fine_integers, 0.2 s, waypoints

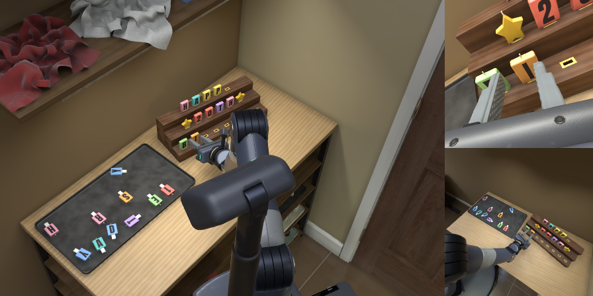R 704 -80 81, 93 19 -31, 14 -98 -15, 36. Base. Camera -463 421 1461, 59 -31 -74, -42 -91 4
70410,-7991,8053,-23874,-425,-17011,3625,0,0,0

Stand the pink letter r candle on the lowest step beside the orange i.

66948,-1220,9091,-23194,6154,-12281,3625,1,0,-1
